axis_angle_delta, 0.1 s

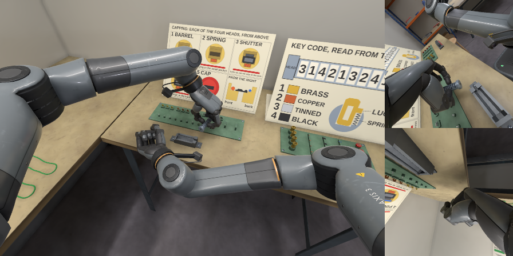R 529 191 918, 81 37 45, 16 61 -78, 0, tips 38 63 102, 25 42 64, 6 40 65, -13 37 59. L 577 2 880, 1 0 -100, 30 95 0, 4, tips 17 -31 108, 25 -57 109, 6 -45 63, -14 -42 57. Base. Head 6 46. Camera 130 8 1323, 69 7 -72, 10 -99 0

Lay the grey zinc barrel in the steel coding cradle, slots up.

right position: 0.0 0.0 0.0; thumb: -0.1 0.1 -0.1; index: 0.0 0.0 -0.1; middle: 0.0 0.0 0.0; ring: 0.0 0.0 0.0
left position: -0.7 1.4 0.0; rotation: 0.03 0.03 -1.00 16.0; gripper: 0.0; thumb: 0.1 -0.8 -0.3; index: -0.1 0.7 -0.4; middle: 0.0 0.0 0.0; ring: 0.0 0.0 0.0
base: 0.0 0.0 0.0
